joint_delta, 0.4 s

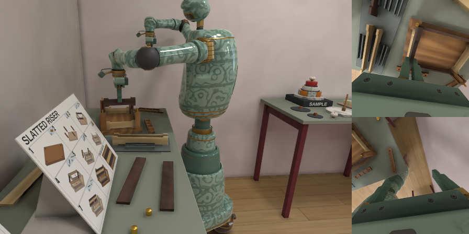R joints 166 63 -147 119 -96 106 -172, 361 -343 372, 0 -1 -100, -1 -100 1, 110. L joints 89 46 -91 105 117 -104 109, 460 211 179, 0 0 -100, 29 -96 0, 7. Torso joints 378. Base. Camera 181 1414 485, -1 -95 -31, -100 0 4

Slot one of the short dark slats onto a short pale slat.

L462499497493453531483493 B500500500
